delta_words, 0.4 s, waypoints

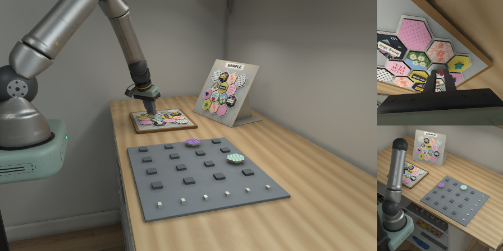R -163 369 1291, 18 94 29, -85 0 52, 18. Camera 1230, 0 32 95, 100 0 0

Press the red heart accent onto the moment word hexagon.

R down 8 tipaway 0 close 4
